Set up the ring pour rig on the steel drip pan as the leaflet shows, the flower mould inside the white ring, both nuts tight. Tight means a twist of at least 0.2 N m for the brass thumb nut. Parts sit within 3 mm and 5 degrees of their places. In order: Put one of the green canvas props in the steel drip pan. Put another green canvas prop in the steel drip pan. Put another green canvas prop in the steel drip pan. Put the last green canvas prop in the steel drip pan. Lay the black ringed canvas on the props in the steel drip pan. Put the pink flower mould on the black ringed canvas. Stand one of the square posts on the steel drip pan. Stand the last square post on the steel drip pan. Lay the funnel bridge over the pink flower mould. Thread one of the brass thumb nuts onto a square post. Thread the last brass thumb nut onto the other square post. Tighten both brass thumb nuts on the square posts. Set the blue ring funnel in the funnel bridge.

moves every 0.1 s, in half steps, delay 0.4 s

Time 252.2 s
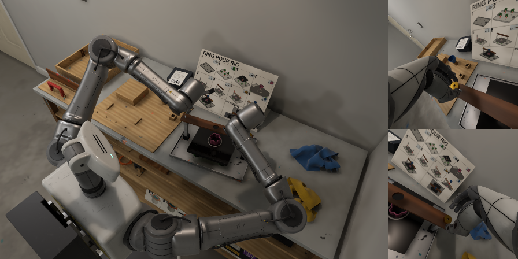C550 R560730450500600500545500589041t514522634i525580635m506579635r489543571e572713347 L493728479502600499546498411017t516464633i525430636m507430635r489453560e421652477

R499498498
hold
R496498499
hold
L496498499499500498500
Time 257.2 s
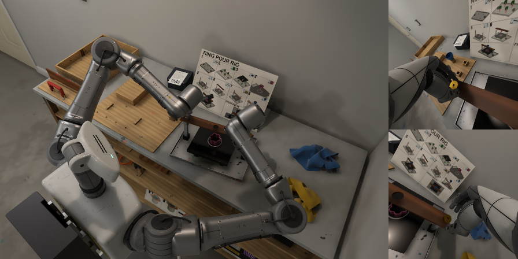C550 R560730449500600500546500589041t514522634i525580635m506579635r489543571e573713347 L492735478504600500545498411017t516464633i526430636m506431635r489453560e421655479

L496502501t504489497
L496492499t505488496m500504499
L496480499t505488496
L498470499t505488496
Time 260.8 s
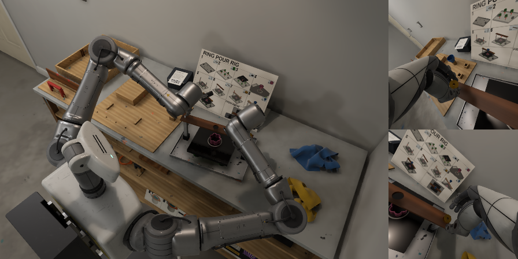C550 R560730449500600500546500589041t514522634i525580635m506579635r489543571e573713347 L492730478505600502545499411015t516463633i525430636m507432635r489453560e420653478

Lt504493498
Lt504493498
Lt504493498
L498498499500502500500t504493498
L503500497499508502500t504493498
L506500495499512502500t504493498
L508502494500516500500t504493498
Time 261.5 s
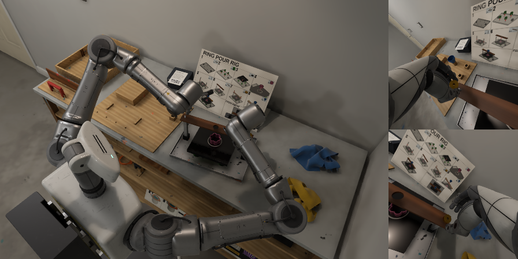C550 R560730449500600500546500589041t514522634i525580635m506579635r489543571e573713347 L493729478505600502545499411015t516463633i525430636m507432635r489453560e420652478

L508502494500518500500t504492498
L508502494500516500500t504492498
L508502494500516500500t504493498e504502499
L510502495499518502500t504493498
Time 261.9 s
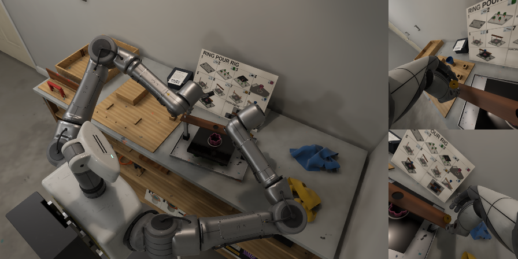C550 R560730449500600500546500589041t514522634i525580635m506579635r489543571e573713347 L494729477504600501539499408015t516463633i525430636m507432635r489453560e420653478

L510500495500518500500t504493498
L508502494500518500500t504492498
L508502494500518500500t504492498
L508502494500516500500t504492498
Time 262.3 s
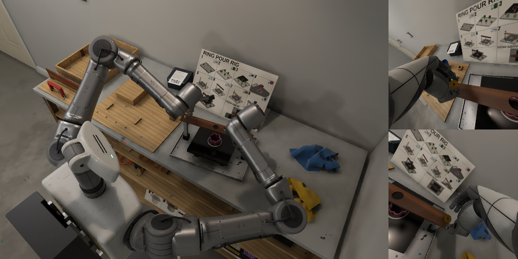C550 R560730449500600500546500589041t514522634i525580635m506579635r489543571e573713347 L496730476503600500527500404015t516463633i525430636m507432635r489453560e420653478

L508502494502516501500t504492498
L508502494499518502500t504493498
L510502495499518502500t504493498m500501500
L508502494500516500500t504492498
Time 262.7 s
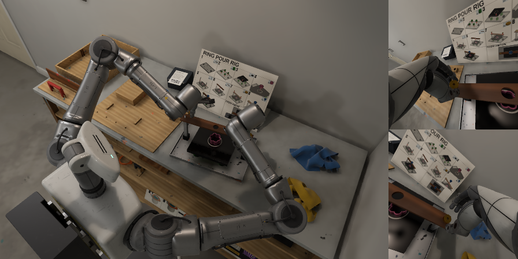C550 R560730449500600500546500589041t514522634i525580635m506579635r489543571e573713347 L499731475502600500514500401015t516463633i525430636m507432635r489453560e420654478

L508502494500516500500t504492498
L508502494500518500500t504493498
L507510496500514500500t504493498
L503522497500508500500t504493498
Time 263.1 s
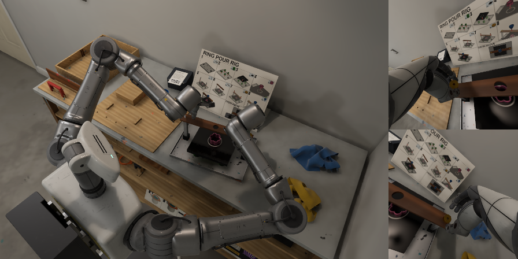C550 R560730449500600500546500589041t514522634i525580635m506579635r489543571e573713347 L502731474501600500501500400015t516463633i525430636m507432635r489453560e421655479

L501526498500504500500t504493498
L498522499t504493498
L496512499t504493498
Lt504493498
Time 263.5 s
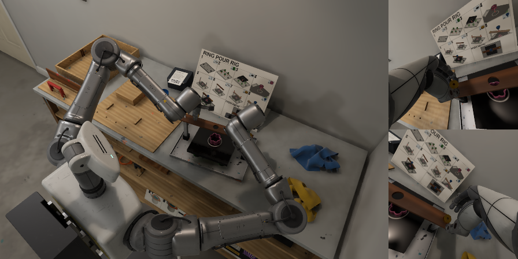C550 R560730449500600500546500589041t514522634i525580635m506579635r489543571e573713347 L504733473500600500490500401015t516463633i525430636m507432635r489453560e421657480

Lt502496499i499503499
Lt500499500i500500501m500501500
Lt500501500i500499500m500499500
hold
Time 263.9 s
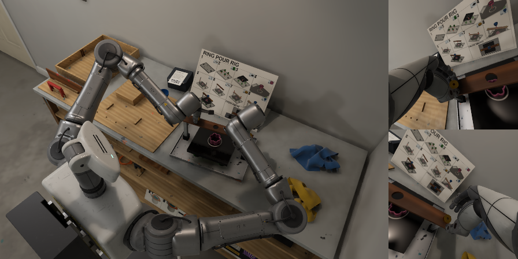C550 R560730449500600500546500589041t514522634i525580635m506579635r489543571e573713347 L504738473500600500489500401015t516463633i525430636m507432635r489453560e422659481

Lt500501500i500499500m500498500
Lt500501500i500498500m500498500
Lt499505500i500494500m500495500
Lt498512500i500491499m500493500r500502505
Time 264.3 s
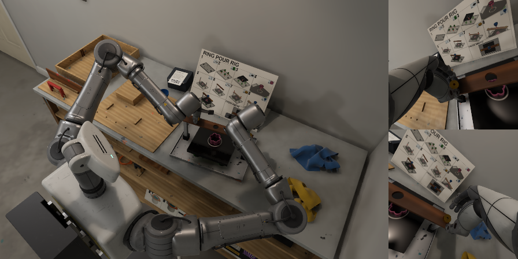C550 R560730449500600500546500589041t514522634i525580635m506579635r489543571e573713347 L504737473500600500489500401018t516464633i526429636m507431635r489453560e422659481

Li500491499m500494500
Lt499507501i500495500r500501506
Li500501500r500501506
Lm500499500r500501505
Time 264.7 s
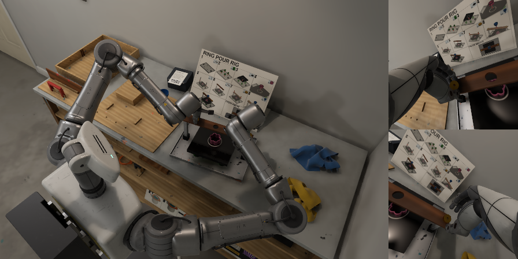C550 R560730449500600500546500589041t514522634i525580635m506579635r489543571e573713347 L504738473500600500489500401024t516467633i526426636m507427635r489453560e422659481

Li500503500r500502504
Lr500501502
hold
hold
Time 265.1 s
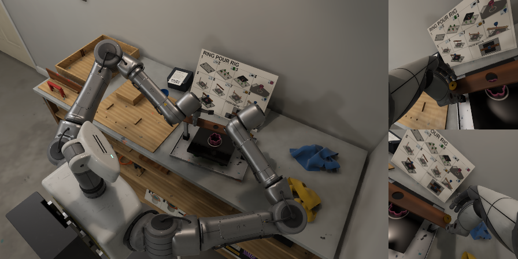C550 R560730449500600500546500589041t514522634i525580635m506579635r489543571e573713347 L504738473500600500489500401039t514476634i526420635m507423635r489455568e422659481

L495498503
L494498507t500498500i500501500m500502500
L494500507t500497499m500501500
L494500505t501492498i500503499m500503499r500500499
Lt500499500i500502500m500501500r500500501
L496498501t500497500m500502500r500500499
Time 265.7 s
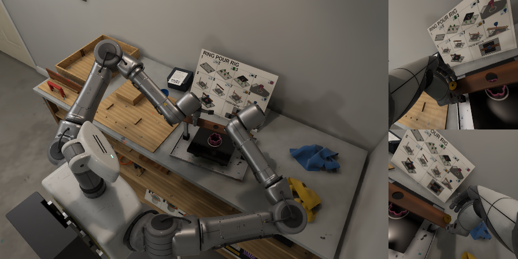C550 R560730449500600500546500589041t514522634i525580635m506579635r489543571e573713347 L504738473500600500489500401038t514476634i526422635m507422635r489457571e422659481

Lt500494499i500502500m500503499r500500497
Lt501488497i499505499m499506498
Lt501489498i499505499r500500497
Lt500494499m500503500r500500497
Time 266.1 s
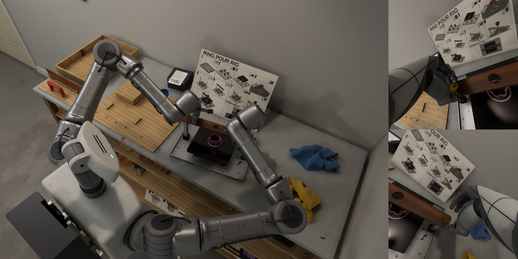C550 R560730449500600500546500589041t514522634i525580635m506579635r489543571e573713347 L503738474500600500489500401030t515471633i526425635m507425635r489457571e421660482

Lt499495499i500504499m500503500r500500497
L496488499t500494498i500505499m500504499r500500497
L496478499t500492498i500506499m500505499r500499497e495488494
L498468499t500492498r500499497e494484492
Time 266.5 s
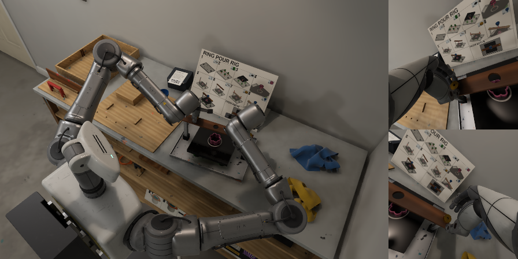C550 R560730449500600500546500589041t514522634i525580635m506579635r489543571e573713347 L503738474500600500489500401019t516464632i525428635m506429633r489457568e421660482

L498464499t500492498e494484492
L496468499t500491497i499506499m500504499r500499498
L496476499t500490497
L498486499t500490497r500499499
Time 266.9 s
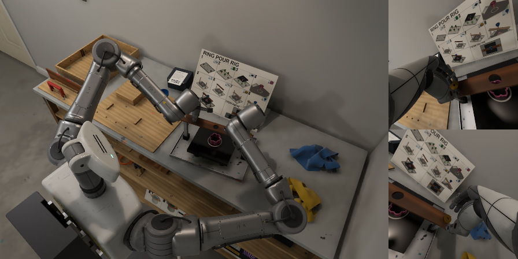C550 R560730449500600500546500589041t514522634i525580635m506579635r489543571e573713347 L503736474500600500489500401018t516464633i525429635m506430634r489456564e420658481

Lt500490498m500505499r500498499
Lt500490497
Lt500490497
Lt500489497i499507499m500506498
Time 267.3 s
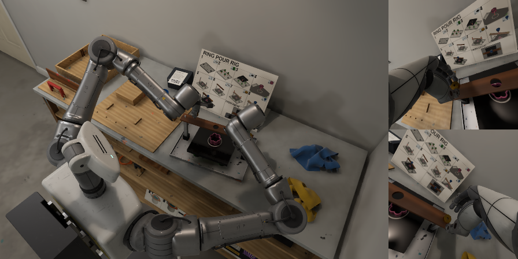C550 R560730449500600500546500589041t514522634i525580635m506579635r489543571e573713347 L503729474500600500489500401018t516464633i525429635m507431634r489455561e419655480

Lt500489497
Lt500489497i499507498
L494498500500494500500t500489497
L491498502500488500500t500489497
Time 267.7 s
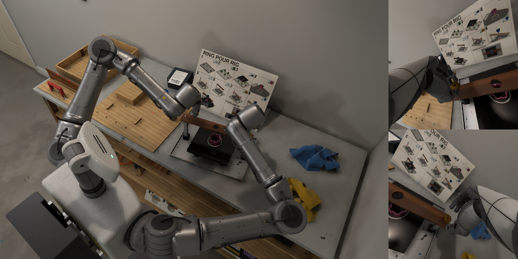C550 R560730449500600500546500589041t514522634i525580635m506579635r489543571e573713347 L503729474500600500489500401018t516464633i525429635m507431635r489453560e419655480

L489498503500484500500t501488496
L486498504500482500500t501488496
L487498502500482500500t501488496
L489496503500482500500t501488497
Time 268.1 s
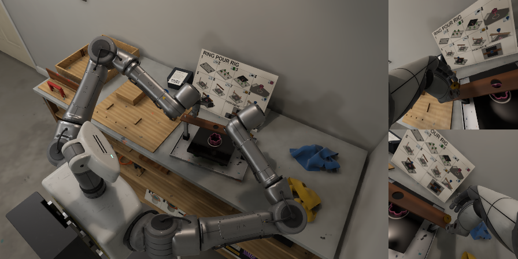C550 R560730449500600500546500589041t514522634i525580635m506579635r489543571e573713347 L503729474500600500490500400017t516464633i525430635m507432635r489453560e419655480

L489496503500482500500t501488497
L489498503500482500500t501488497
L487498502500480500500t501488496
L487498502500480500500t501488496
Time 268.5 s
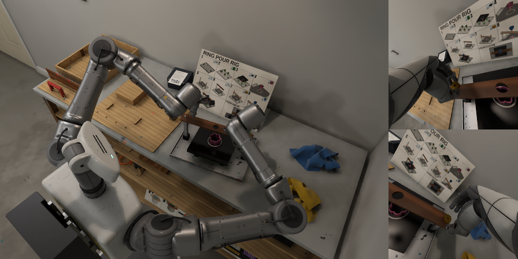C550 R560730449500600500546500589041t514522634i525580635m506579635r489543571e573713347 L501729475500600500503500400017t516464633i525430635m507432635r489453560e420654479

L489496503502482501500t501488496
L489496503500482500500t501488496
L487498502500482500500t501488496
L486498504500482500500t501488496
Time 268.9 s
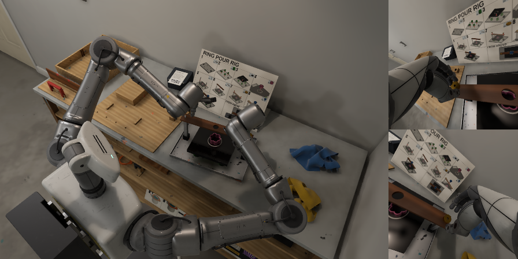C550 R560730449500600500546500589041t514522634i525580635m506579635r489543571e573713347 L499729476500600500518500402017t516464634i525430635m507432635r489453560e421654478

L486498504500482500500t501488497
L487498502500480500500t501488497
L487498502499480502500t501488497e511494491
L489498503499482502500t501488496e511484482
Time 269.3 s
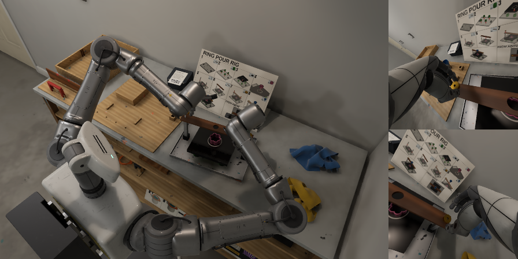C550 R560730449500600500546500589041t514522634i525580635m506579635r489543571e573713347 L497729477500600500531500405017t516464633i525430635m507432635r489453560e422653477

L489496503500482500500t501488496e510478478
L489496501502482501500t501488496e509486482
L489496501502484501500t501488496e508490486
L489498503500488500500t501488496e507492490
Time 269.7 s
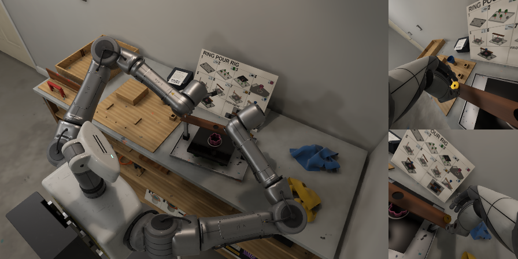C550 R560730449500600500546500589041t514522634i525580635m506579635r489543571e573713347 L494729477500600500545500411017t516464634i525430635m507432635r489453560e423652476

Lt501488496e506496493
L496498501500498500500t501488496i499506499
Lt501488496
Lt501488497
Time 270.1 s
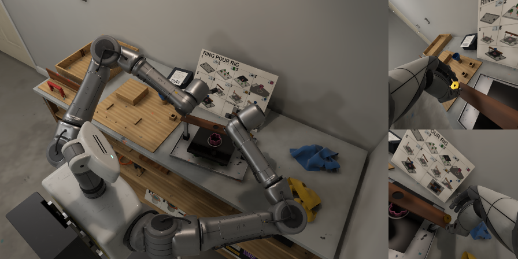C550 R560730449500600500546500589041t514522634i525580635m506579635r489543571e573713347 L493728478500600500556500417017t516464634i525430635m507432635r489453560e425648471

Lt501489496
Lt501489496
L496500499t501488496
L496502499t501488496
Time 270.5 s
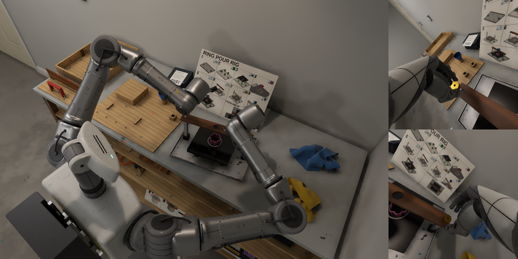C550 R560730449500600500545500589041t514522634i525580635m506579635r489543571e573713347 L492728478500600500559500419017t516464633i525429635m507431635r489453560e425647470

L496506499t501489496
L496512499t501489496
L496514499t501489496
L496516499t501489497
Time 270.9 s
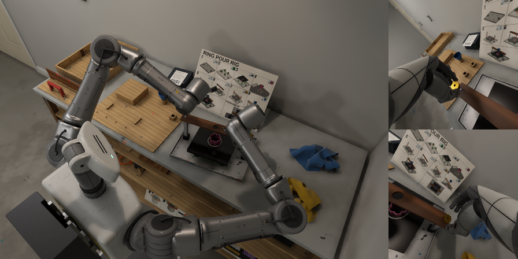C550 R560730449500600500546500589041t514522634i525580635m506579635r489543571e573713347 L492728478500600500558500419017t516464633i525429636m507431635r489453560e425647470

L496518499
L496514499
L498510499
L498508499
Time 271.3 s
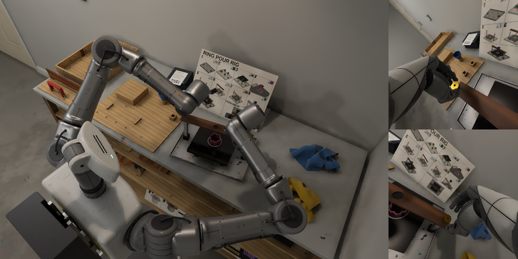C550 R560730449500600500546500589041t514522634i525580635m506579635r489543571e573713347 L492731478500600500558500419017t516464633i525429636m507431635r489453560e426648471

L496506501
hold
hold
hold
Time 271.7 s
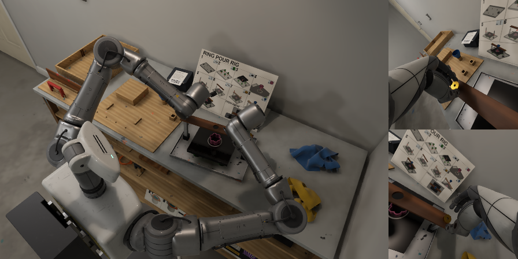C550 R560730449500600500546500589041t514522634i525580635m506579635r489543571e573713347 L492734478500600500558500419017t516464633i525429636m507432635r489453560e427649472

L498500501
L498496501
hold
hold
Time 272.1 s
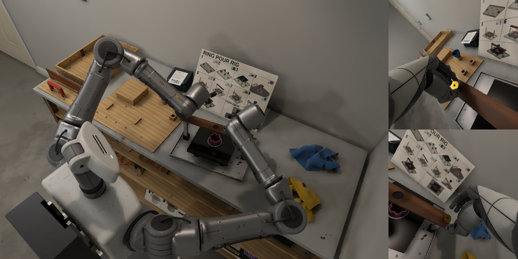C550 R560730449500600500546500589041t514522634i525580635m506579635r489543571e573713347 L492735478500600500558500419017t516464633i525430635m507432634r489453560e427650472

hold
L496500501
hold
hold
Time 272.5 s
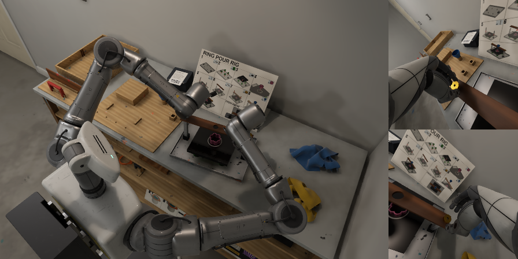C550 R560730449500600500546500589041t514522634i525580635m506579635r489543571e573713347 L492734478500600500558500419017t516464633i525430636m507432635r489453560e427650472

L496500499
L497500497
hold
L498498499
hold
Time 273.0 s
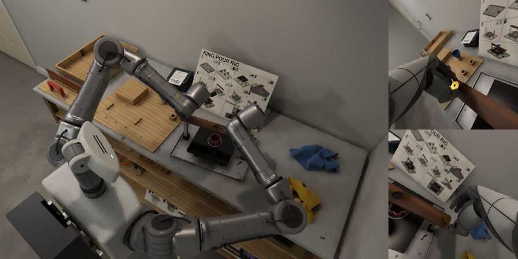C550 R560730449500600500546500589041t514522634i525580635m506579635r489543571e573713347 L492735479500600500558500419017t516464633i525429636m507432635r489453560e426650472

L496500501
hold
L496500499
L498500499
hold
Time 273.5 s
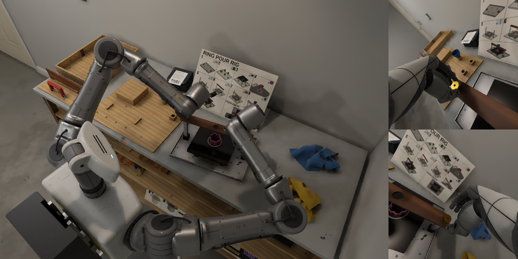C550 R560730449500600500546500589041t514522634i525580635m506579635r489543571e573713347 L492735478500600500558500419017t516464633i525429636m507432635r489453560e427650472

hold
hold
L496500499
L496504499
L496506499
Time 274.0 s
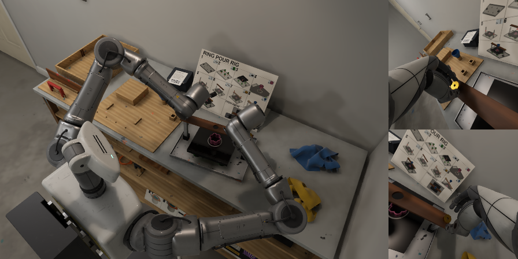C550 R560730449500600500546500589041t514522634i525580635m506579635r489543571e573713347 L492735478500600500558500419017t516464633i525429636m507432635r489453560e427650472

hold
hold
L496500499t501491498i500504499m499504498
Lt500497499i500501499m500502499
Lt500501500i500499500m500499500
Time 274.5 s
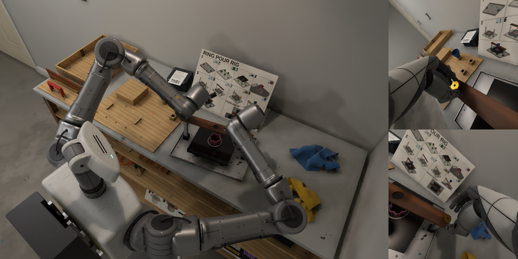C550 R560730449500600500546500589041t514522634i525580635m506579635r489543571e573713347 L492736478500600500558500419017t516464633i525429636m507432635r489453560e427651472

L498500501
Lt500501500i500499500m500499500
Li500499500m500499500
Lt500503500i500497500m500496500
hold
Lt499503500r500501502
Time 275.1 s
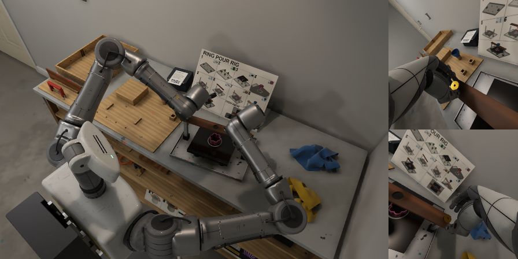C550 R560730449500600500546500589041t514522634i525580635m506579635r489543571e573713347 L492737478500600500558500419020t516466633i525428636m507431635r489453560e427651472

Lt499503500r500502505
R498500499t500501500i500499500m500499500 Lt499503501m500499501r500501506
R498512499t501504500i500496500m500496500 L496498501i500501500r500501506
R499526502 L497500503t500502501r500501505
R499530502t501504500i500496500m500496500 L497500503t500501500r500502504
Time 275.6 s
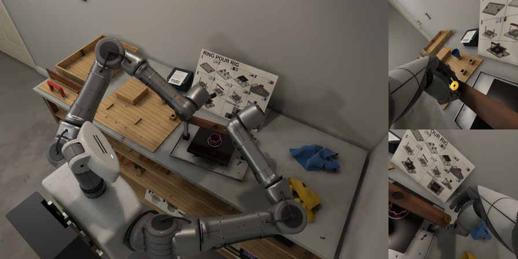C550 R560730449500600500546500589041t514522634i525580635m506579635r489543571e573713347 L492737478500600500558500419026t515469633i525425636m507427635r489453561e427651473

R498528499t500506499r500500499 Lt500497500i500502500m500502500r500501503
R496514499t500499500i500499500m501500500r500500499 Lt501494500i500505500m500505500r500501502
R496502499t500502500i500497500m500497500r500500501 Li500506500m500505500
Rt500502501i500496500m500496500r500500501 Lt500499500i500503500m500502500
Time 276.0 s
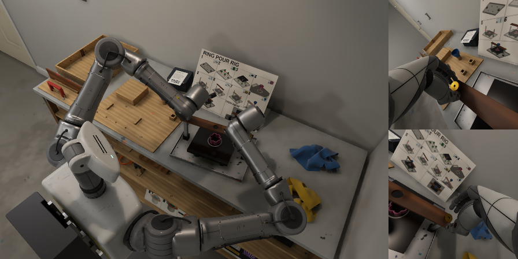C550 R561733449500600500546500589035t514525634i525577635m506576635r489543571e573714346 L492737479500600500558500419030t515472634i525426636m507426635r489455568e427651473

Ri500496500 Lt501493498i500504499m500504499r500500499
Rt501504500i500496500m500496500 Lt501487496i499506498m500505498r500500497
Ri500498500m500498500 Lt501485496i499507498m500506498
Rt501514496i499494498m500494498r500500498 Lt501486496i499508498m499506498r500500497
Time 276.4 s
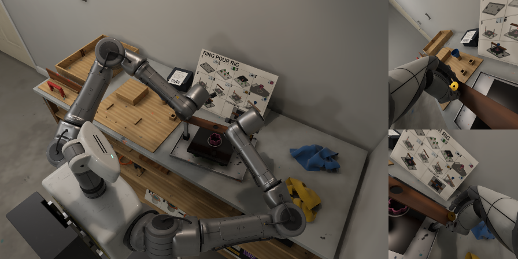C550 R561737449500600500545500589031t515527634i525574635m507575635r489543571e573717346 L492737479500600500558500419022t516468635i526430636m507430636r489457571e427651473

Rt502525492i499489497m500489496r500500497 Lt501489497i499507498m499505498r500500497
Rt502520493i499491497m500491496r500500497 Lt500492498i499506499m500503499r500500497
R496498499500504500500t501516495m500492497r500500497 L496498499500504500500t500493498i499505498r500500497
R496496499500524500500t501514495m500493497r500500497 L496498499500522500500t500493498m500502499r500499497
